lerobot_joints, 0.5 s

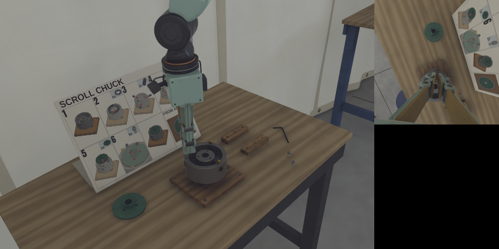R joints 56 40 108 0 32 154, 442 -612 1011, 0 0 -100, -50 -87 0, 7. Torso joints 223. Camera 922 -4 1597, -52 -65 -56, -75 66 -8
{"j1.pos": 56.1, "j2.pos": 39.6, "j3.pos": 108.2, "j4.pos": 0.1, "j5.pos": 32.1, "j6.pos": 153.9, "grip.pos": 4, "t1.pos": 222.6}

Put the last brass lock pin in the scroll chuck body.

{"j1.pos": 55.7, "j2.pos": 41.0, "j3.pos": 107.3, "j4.pos": 0.0, "j5.pos": 31.6, "j6.pos": 154.3, "grip.pos": 0, "t1.pos": 222.6}
